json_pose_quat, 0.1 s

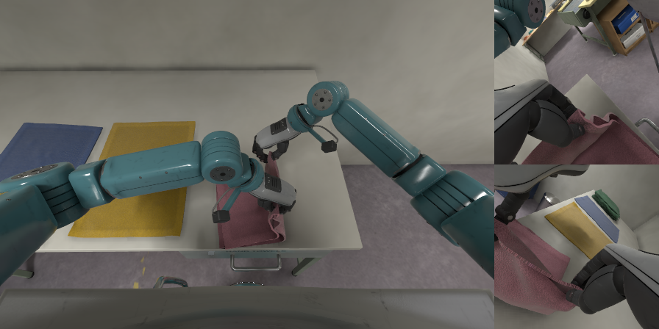R 460 -59 915, 0 0 -100, 0 100 0, 0, tips 14 41 122, 17 55 124, 4 54 124. L 315 -62 916, 0 0 -100, 0 100 0, 0, tips 11 -45 122, 19 -56 125, 3 -56 125. Base. Head 0 57. Camera 114 0 1426, 54 0 -84, 0 -100 0
{"right": {"position": [0.460, -0.059, 0.915], "rotation": [0.000, 0.002, -1.000, 0.001], "gripper": 0.000, "thumb": [0.014, 0.041, 0.122], "index": [0.017, 0.055, 0.124], "middle": [0.004, 0.054, 0.124]}, "left": {"position": [0.315, -0.062, 0.916], "rotation": [0.000, -0.001, 1.000, 0.001], "gripper": 0.000, "thumb": [0.011, -0.045, 0.122], "index": [0.019, -0.056, 0.125], "middle": [0.003, -0.056, 0.125]}, "base": [0.000, 0.000, 0.000], "head": [0.000, 0.998]}

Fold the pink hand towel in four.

{"right": {"position": [0.454, -0.043, 0.916], "rotation": [0.000, 0.015, -1.000, 0.001], "thumb": [0.019, 0.067, 0.109], "index": [0.020, 0.036, 0.115], "middle": [0.005, 0.045, 0.120]}, "left": {"position": [0.311, -0.054, 0.917], "rotation": [0.000, -0.019, 1.000, 0.001], "thumb": [0.018, -0.070, 0.110], "index": [0.020, -0.036, 0.116], "middle": [0.005, -0.048, 0.120]}}
